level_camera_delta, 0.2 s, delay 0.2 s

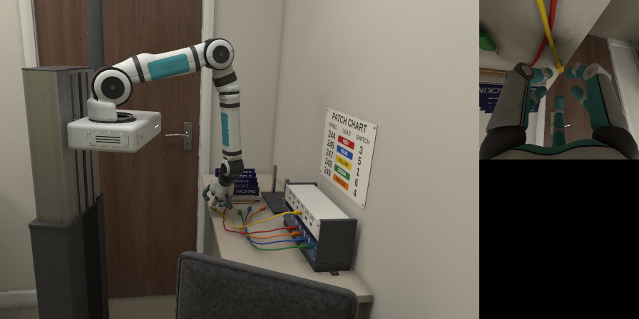R -71 596 1479, -27 77 58, -79 -52 32, 45, tips 0 -31 147, 29 -10 146, 18 25 147, -18 25 147, -29 -9 147. Base. Camera 651, 1 27 96, 100 -5 0

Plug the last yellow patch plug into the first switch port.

R495522514504494502499t500500500i500500500m500500500r500500500l500499500 B500500500
